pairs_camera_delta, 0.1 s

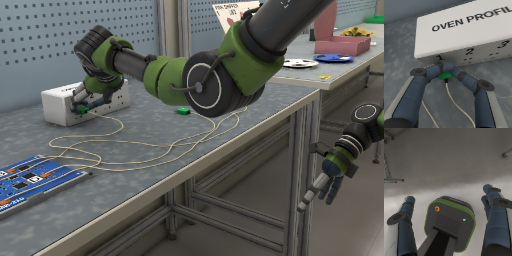R 307 184 972, -37 87 33, 65 -2 76, 126, tips 0 -75 146, 12 74 147, -12 74 147. L -280 -56 1017, -59 51 63, 73 -1 68, 3, tips 0 11 142, 12 4 139, -12 -22 147. Camera 1190, -3 -94 -33

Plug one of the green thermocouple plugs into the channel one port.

R: position x=-1 y=+0 z=+1 rotation rx=+0.0 ry=+0.0 rz=-0.1 | L: position x=-2 y=-2 z=+2 rotation rx=+0.6 ry=+0.1 rz=+0.4 grip=-3 thumb thumb_x=+0 thumb_y=-6 thumb_z=-3 index index_x=+0 index_y=+1 index_z=-1 middle middle_x=+0 middle_y=+9 middle_z=-2
